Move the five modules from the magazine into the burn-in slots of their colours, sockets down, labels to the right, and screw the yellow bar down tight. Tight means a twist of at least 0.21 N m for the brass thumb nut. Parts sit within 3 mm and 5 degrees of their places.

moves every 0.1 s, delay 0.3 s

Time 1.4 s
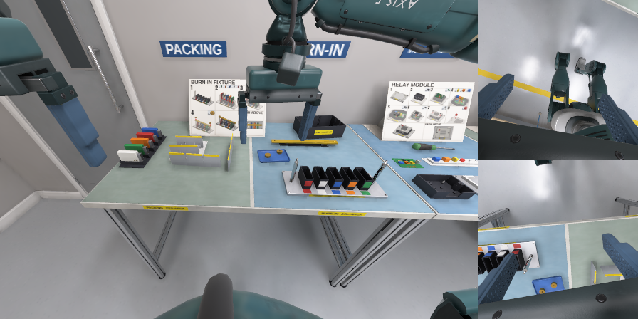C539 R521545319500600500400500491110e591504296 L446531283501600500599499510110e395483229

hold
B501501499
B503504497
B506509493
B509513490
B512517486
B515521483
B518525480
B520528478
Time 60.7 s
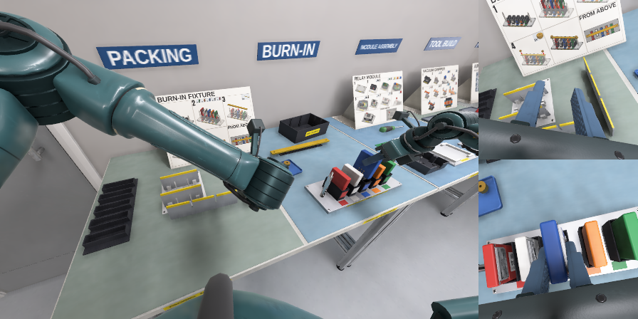C539 R613591356482586547594501534020e635537257 L497569334468544584586550507036e448509294

R500517500
R500510499
R500504499
hold
R500502500
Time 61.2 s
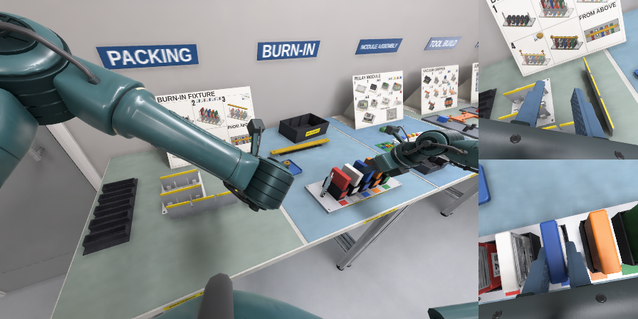C539 R613601356482586547594500534020e634539258 L497569334468544584586550507036e448509294

hold
R500500500500500500500
hold
hold
hold
R500500500500500500514
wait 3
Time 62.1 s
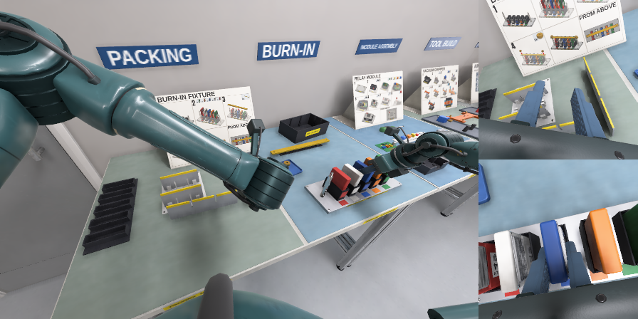C539 R613602356482586548594500534021e634539258 L497569334468544584586550507036e448509294

hold
R500491500
R500480500
R500469498
R501461495
R502463485
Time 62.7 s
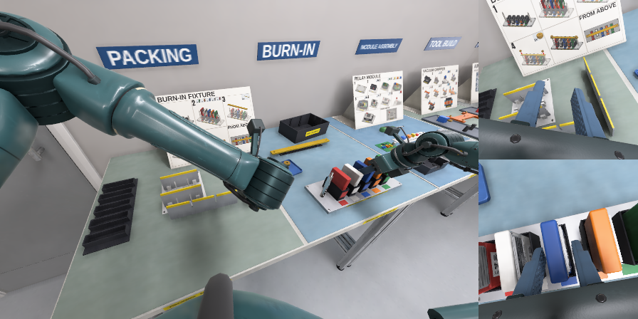C539 R613601356482586548594500534034e634539257 L497569334468544584586550507036e448509294

R503471473
R504479461
R504486454
R504492458499500500500
R503495469
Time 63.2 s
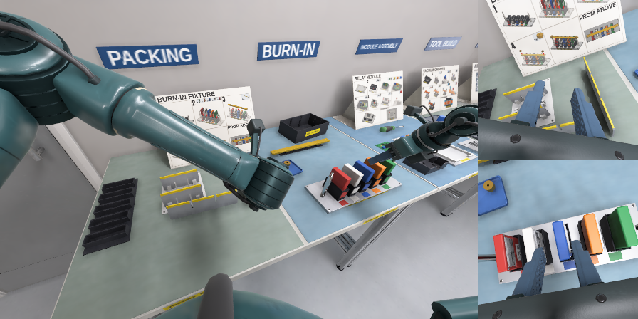C539 R614583350482586548594500534034e637539249 L497569334468544584586550507036e448509294

R501498483e499510487
hold
hold
L500500500
hold
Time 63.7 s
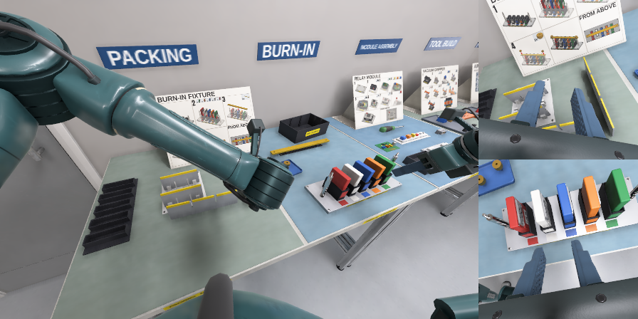C539 R615578332483586548594500534034e638546233 L497569334468544584586550507036e448509294

B501498499
B504494497
B507490494
B510485490
B513480487
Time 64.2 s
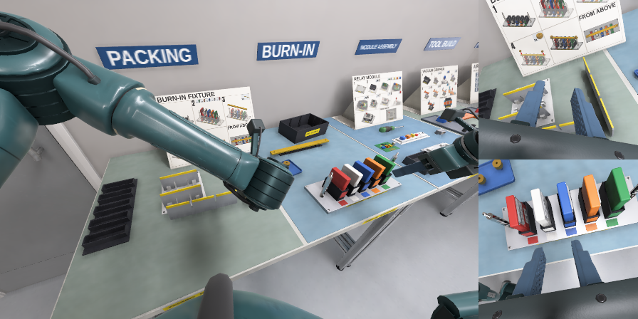C539 R615578331482586548594500534034e638547233 L497569334468544584586550507036e448509294

B516476486
B518472484
B520469481
B521467479
B523465479
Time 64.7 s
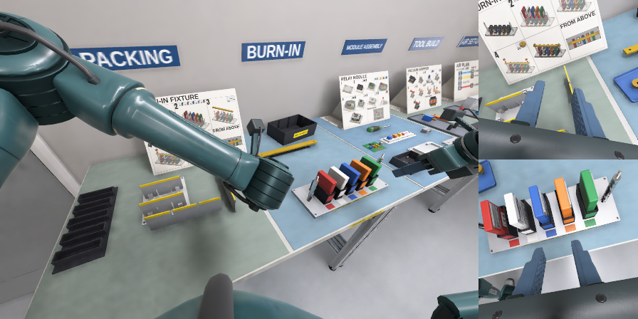C539 R615578331482586548594501534034e636547233 L497569334468544584586550507036e446509292

B524463478
B525461477
B524461477
B524462477
B523464477
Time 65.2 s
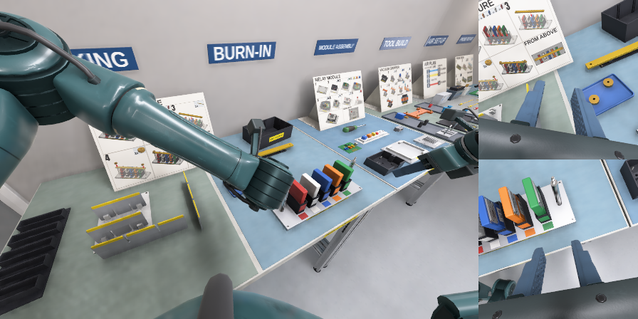C539 R615578331482586548594501534034e638547233 L497569334468544584586550507036e448509294

B522466479
B521467480
B520469482
B518473484
B515477486
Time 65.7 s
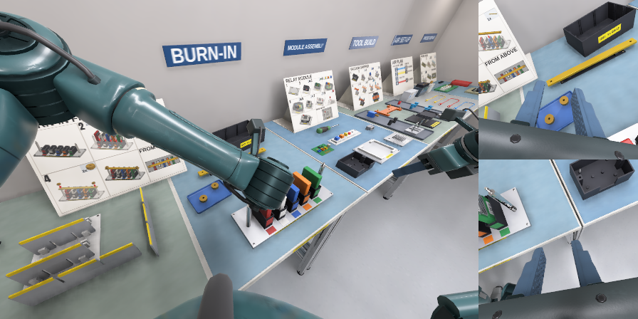C539 R615578331482586547594501534034e638547233 L497569334468544584586550507036e448509294

B512481488
B510486491
B507490494
hold
hold
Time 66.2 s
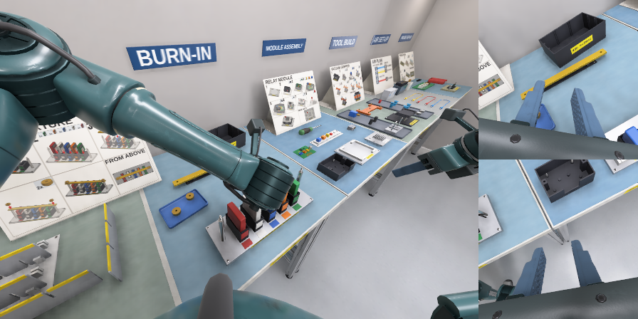C539 R615578331482586547594501534034e638547233 L497569334468544584586550507036e448509294

hold
hold
hold
hold
hold
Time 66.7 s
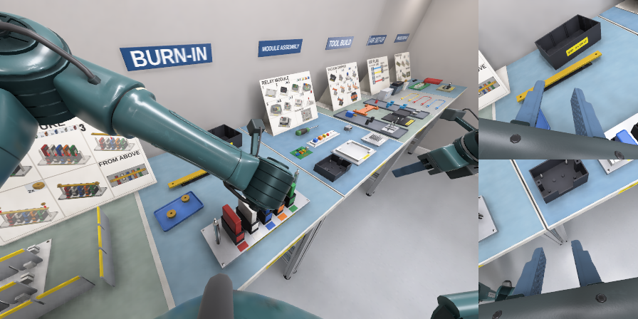C539 R615578331482586548594501534034e638547233 L497569334468544584586550507036e448509294

L496501505500497491509
L492503511499493480500
L486505517498487470500
L483506521497483462500
L482506523496479459500
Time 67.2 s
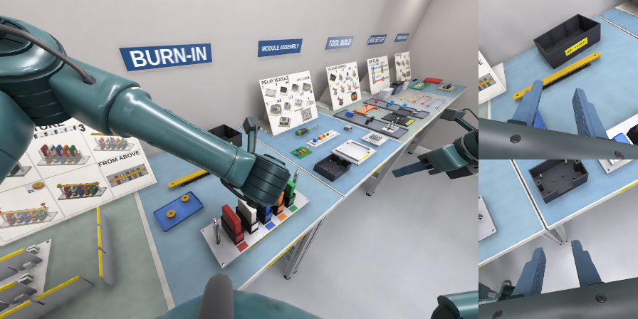C539 R615578331482586547594501534034e638547233 L496570336469547583590542509044e446509294

L482505524495477459500
L482505524493475461500
L481505524491473463500
L481505523490471464500
L481505523488469466500
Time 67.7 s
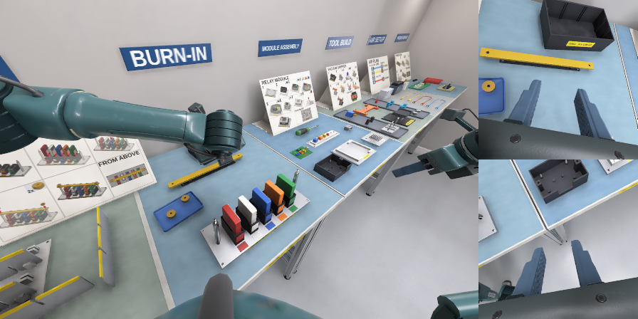C539 R615578331482586547594501534034e638547233 L487573347483570569587478543045e424520295

L481505523486467468500
L482504523485466471500
L482504523484465473500
L482503522483465475500
L482503522482465478500
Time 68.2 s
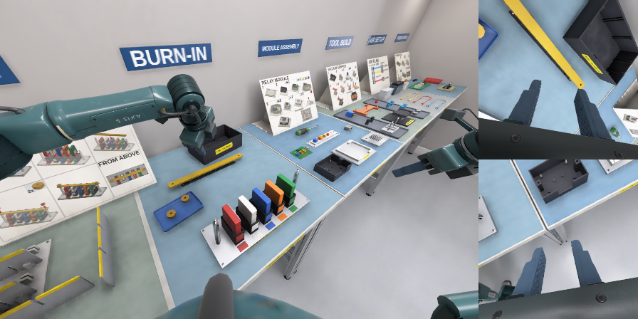C539 R615578331482586547594501534034e638547233 L477576360501589546523455586045e413532293

L483503521481466481500
L487502517484473486500
L491502511489482492500
L495501505494491497500
L498500502499497499500
